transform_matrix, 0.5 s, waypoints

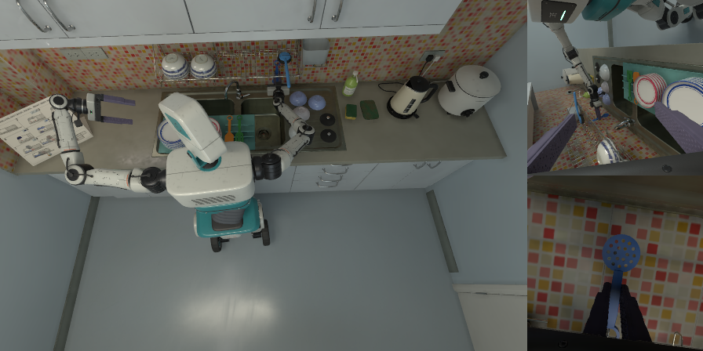R 783 -382 155, 99 -9 -9, 9 100 0, 15. L 402 362 398, 8 -86 -50, -5 50 -86, 128. Base. Camera -391 -174 1350, 39 -3 -92, -12 -99 -2
right matrix: -0.093 0.094 0.991 0.783 0.009 0.996 -0.094 -0.382 -0.996 0.001 -0.093 0.155; gripper: 0.015
left matrix: -0.996 -0.045 0.077 0.402 -0.090 0.502 -0.860 0.362 0.000 -0.864 -0.504 0.398; gripper: 0.128
base: 0.000 0.000 0.000

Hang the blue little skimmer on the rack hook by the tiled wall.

right matrix: -0.054 0.094 0.994 0.809 0.007 0.996 -0.094 -0.385 -0.999 0.002 -0.054 0.151; gripper: 0.000
left matrix: -0.996 -0.046 0.077 0.402 -0.090 0.502 -0.860 0.362 0.000 -0.864 -0.504 0.398
